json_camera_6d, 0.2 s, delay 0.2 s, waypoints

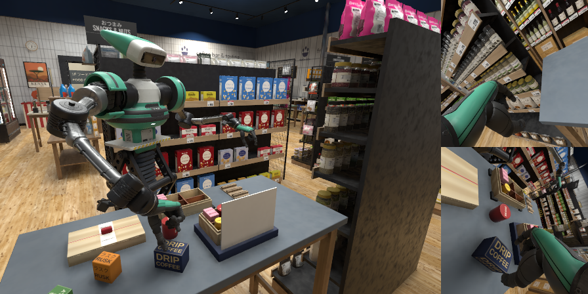R -142 258 650, 34 93 16, 23 -24 94, 48, tips 15 4 124, 15 89 125, 6 44 74, -10 40 66, -21 39 60. L 183 -15 1350, 30 95 9, -82 21 53, 27, tips 15 -18 125, 15 -76 126, 6 -43 74, -10 -40 66, -21 -39 59. Base. Camera 518, 1 -97 -26
{"right": {"position": [-0.142, 0.258, 0.650], "rotation": [-0.913, 0.285, 0.293, 0.227, -0.243, 0.943], "gripper": 0.048, "thumb": [0.015, 0.004, 0.124], "index": [0.015, 0.089, 0.125], "middle": [0.006, 0.044, 0.074], "ring": [-0.010, 0.040, 0.066], "little": [-0.021, 0.039, 0.060]}, "left": {"position": [0.183, -0.015, 1.350], "rotation": [-0.483, 0.230, -0.845, -0.823, 0.210, 0.527], "gripper": 0.027, "thumb": [0.015, -0.018, 0.125], "index": [0.015, -0.076, 0.126], "middle": [0.006, -0.043, 0.074], "ring": [-0.010, -0.040, 0.066], "little": [-0.021, -0.039, 0.059]}, "base": [0.000, 0.000, 0.000]}

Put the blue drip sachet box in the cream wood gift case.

{"right": {"position": [-0.145, 0.270, 0.656], "rotation": [-0.913, 0.284, 0.293, 0.227, -0.242, 0.943], "gripper": 0.047, "thumb": [0.014, 0.004, 0.124], "index": [0.015, 0.089, 0.125], "middle": [0.006, 0.044, 0.074], "ring": [-0.010, 0.040, 0.065], "little": [-0.021, 0.040, 0.059]}, "left": {"position": [0.184, -0.016, 1.350], "rotation": [-0.483, 0.230, -0.845, -0.824, 0.209, 0.527], "gripper": 0.028, "thumb": [0.015, -0.017, 0.125], "index": [0.015, -0.077, 0.126], "middle": [0.006, -0.043, 0.074], "ring": [-0.010, -0.040, 0.066], "little": [-0.021, -0.039, 0.059]}, "base": [0.000, 0.000, -0.001]}
